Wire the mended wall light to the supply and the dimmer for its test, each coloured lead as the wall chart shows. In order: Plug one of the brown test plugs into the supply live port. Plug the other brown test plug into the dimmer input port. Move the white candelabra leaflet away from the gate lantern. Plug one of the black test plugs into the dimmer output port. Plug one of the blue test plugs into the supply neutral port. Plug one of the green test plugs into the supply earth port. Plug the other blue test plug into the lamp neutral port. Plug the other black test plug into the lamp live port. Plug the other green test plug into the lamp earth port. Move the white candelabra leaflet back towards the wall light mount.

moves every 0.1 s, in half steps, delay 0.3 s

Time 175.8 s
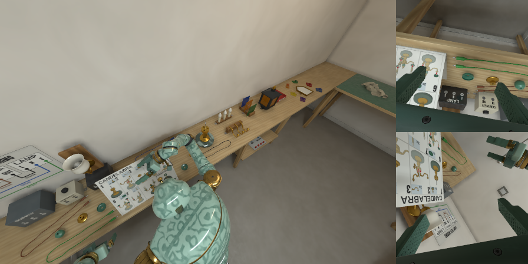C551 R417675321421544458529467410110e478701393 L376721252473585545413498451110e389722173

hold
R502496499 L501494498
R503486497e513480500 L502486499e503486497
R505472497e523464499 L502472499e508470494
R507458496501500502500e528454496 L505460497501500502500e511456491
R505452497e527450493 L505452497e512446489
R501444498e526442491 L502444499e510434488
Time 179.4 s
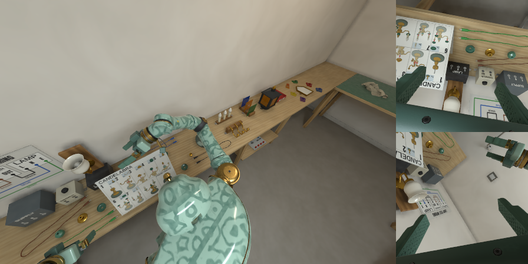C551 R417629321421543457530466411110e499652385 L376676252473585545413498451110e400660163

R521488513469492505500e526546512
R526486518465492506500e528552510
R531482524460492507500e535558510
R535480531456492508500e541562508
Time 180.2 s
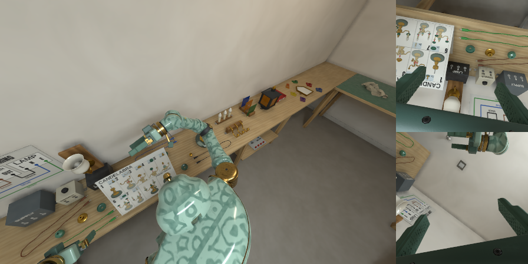C551 R426625327425513436542434437110e509671389 L376676252473585545413498451110e400661163

R554476577445504511500e574560489
R557478584443506510500e579554486
R559480590441510510500e585546481
R558486594441514510500e588536478
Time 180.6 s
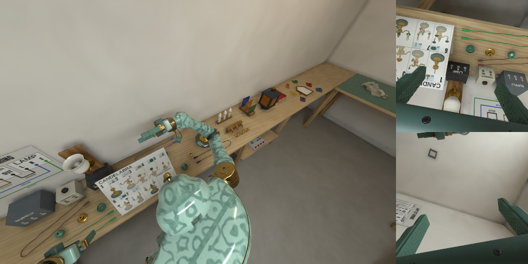C551 R435620339425483436548419466110e522684389 L376676252473585545413498451110e400660163

R559490597441516508500e591526475
R557494596444518506500e591514473
R556494600444520506500e588502472
R559490611441526508500e579494471
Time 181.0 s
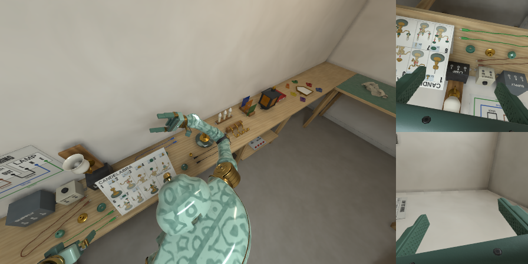C551 R447617358423455455552415497110e540693386 L376676252473585545413498451110e400661163

R563488631440536512500e571492473
R568494643442546512500e557490477
R569510648442550506500e548490479
R567530639444550498500e541488481
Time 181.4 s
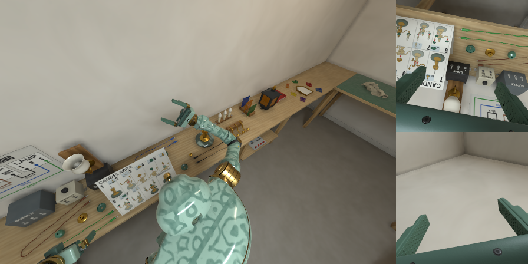C551 R459615380421440489557421524110e558694380 L376676252473585545413498451110e400660163

R568548629445550490500e537486482
R566568614447546480500e532484482
R564582594448542472500e534482483
R561592574450538466500e529480486
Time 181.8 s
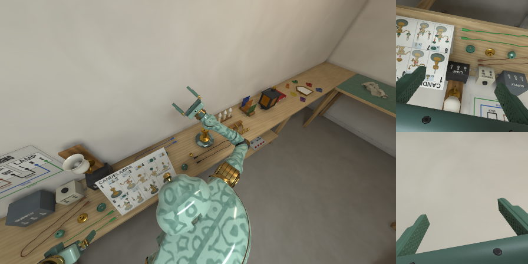C551 R473617409428442539569435532110e569692376 L376676252473585545413498451110e400661163

R560596557451532462500
R563598542454526459500
R563600527454518459500
R563598514452512465500
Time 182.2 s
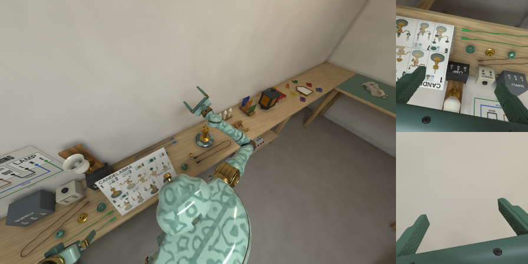C551 R486634430438476575567435535110e577689372 L376676252473585545413498451110e400660163

R562596502450508473500e522494482
R559596490446504484500e526496476
R556592481443504496500e526498474
R554584474443506502500e524500474
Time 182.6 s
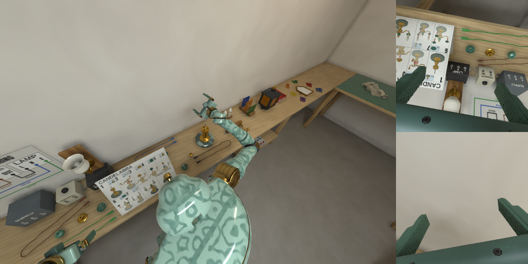C551 R499654436449519584554431549110e581687368 L376676252473585545413498451110e400660163

R549572469446508507500e523500473
R548564466449508510500e524502469
R544552463453508509500e523496471
R538542463460508509500e520494475
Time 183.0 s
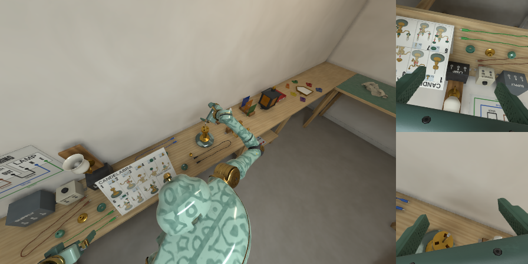C551 R511673433453552571552451570110e586687363 L376676252473585545413498451110e400661163

R532532468464508508500e516492480 L500500500
R529524471471506506500e514494481
R524516474475504505500
R519512478480504504500
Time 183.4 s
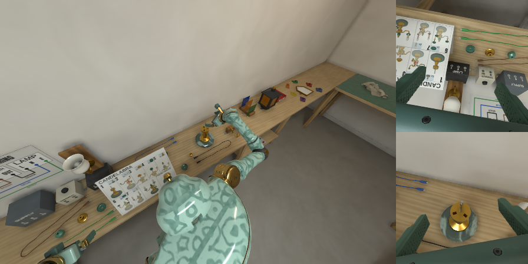C551 R520685425452570553559480579110e591687357 L376676252473585545413498451110e400660163

R513508485487502502500
R509504490491502502500
hold
hold
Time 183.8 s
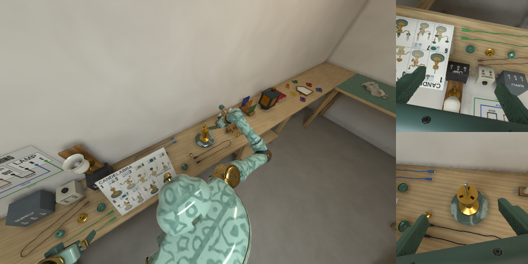C551 R525689420451577542562497578110e594687354 L376676252473585545413498451110e400660163

hold
hold
L502500501
L507500506503502497500
R500500500 L511500514506506493500
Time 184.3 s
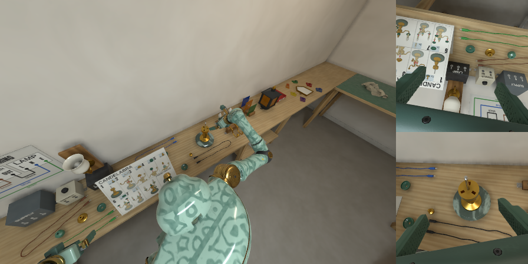C551 R526689419451578539563500578110e594686353 L376676252473585545413498451110e400660163

L515500519511508491500
L522500525514510487500
Re500502500 L528496531517512484500e494518505
L532492539522514482500e495520503
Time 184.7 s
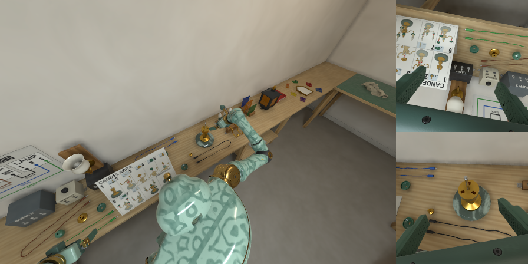C551 R526689419451578539563500578110e594686353 L378676254477585548411502454110e400660163

L539486545528516477500
L544482549531516472500
L547470552537514467500
L549458552542514462500
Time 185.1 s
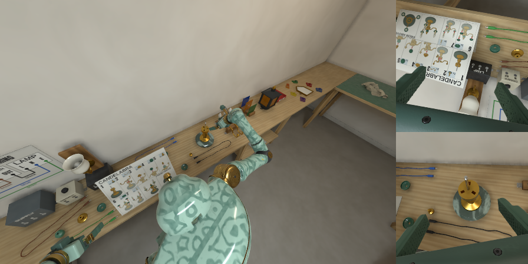C551 R526689419451578539563500578110e594686353 L383675260489580559409516461110e400663164

L547446552545512459500e493536510
L543432550548510452500e493530510
L532420547549506446500e492530512
L517410541553500441500e494534513
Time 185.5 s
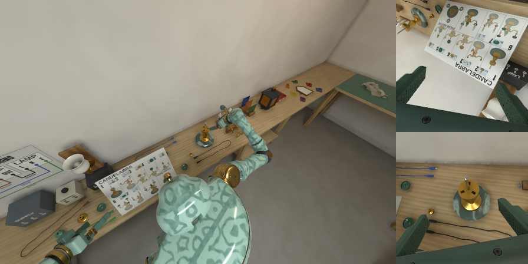C551 R526689419451578539563500578110e594686353 L394668272516559580415548481110e399667165

L500402535553496434500e494536513
L479402529550492429500e490536518
L454406522546488422500e489536522
L428420518541484416500e489536522
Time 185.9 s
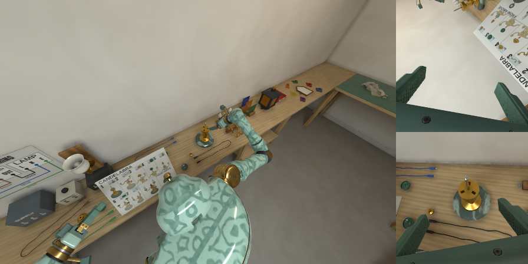C551 R526689419451578539563500578110e594686353 L399652282533517593440580506110e397672167

L406438516536480413500e491532522
L387464515529476410500e491532524
L373496514520472410500e491530524
L364530514509470413500e491526524
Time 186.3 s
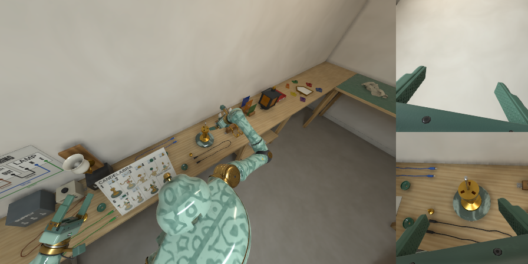C551 R526689419451578539563500578110e594687353 L388634287520472594489594531110e395679171

L364564514498468416500
L370590509490466422500e494522521
L380612504479466429500e494518521
L394632500467468434500e494514519
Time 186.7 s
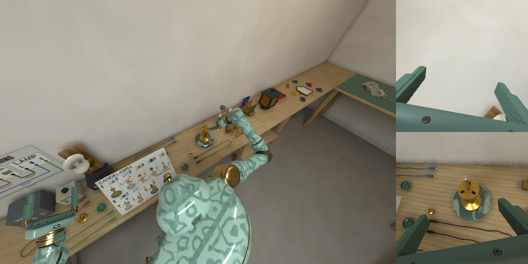C551 R526689419451578539563500578110e594686353 L362635290478461590538581544110e393684176

L417642492459474442500e495510515
L440648484455480447500e494506513
L464646479452490450500e495506511
L486636477452498452500e494504513
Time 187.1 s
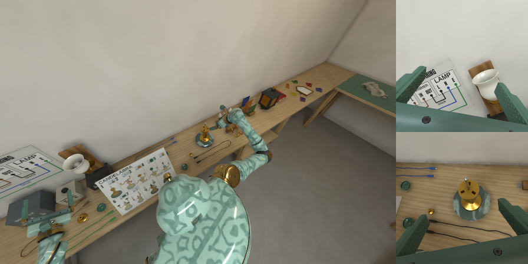C551 R526689419451578539563500578110e594686353 L339660291446495584564563544110e392688180

L507624477453506455500e494502513
L524614476458514458500e495502511
L537600475461520461500e495502509
L544582478467524465500e495502511
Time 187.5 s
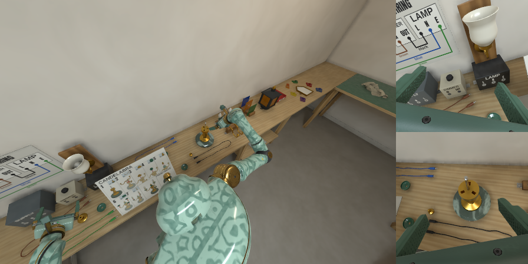C551 R526689419451578539563500578110e594686353 L333689286448541575582550529110e391689183

L550566479472528469500e495502511
L552554478476530470500e497504510
L552542480481528473500
L547530483486528477500
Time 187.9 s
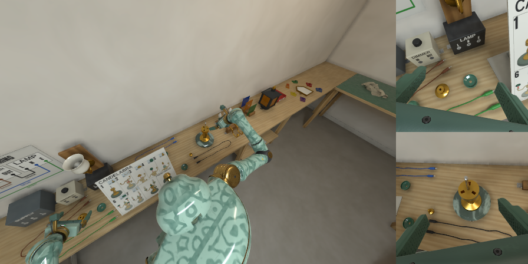C551 R526689419451578539563500578110e594686353 L341709281474571566595530505110e390690184

L542522483489526480500
L536516486492524483500
L529510488493520488500e498504508
L524506490497516491500e498504506
